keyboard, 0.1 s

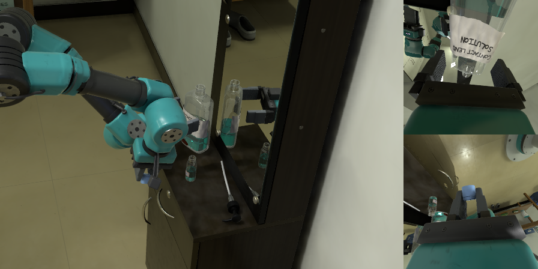R -46 1120 1204, -24 96 14, -95 -20 -25, 22. L 46 1127 1452, 86 0 51, -51 0 86, 94. Camera 1254, 5 63 77, 100 -8 0

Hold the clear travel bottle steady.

R> a4 r1 s2 i1 q4 j1 x6 L> a8 f1 s6 k1 e1
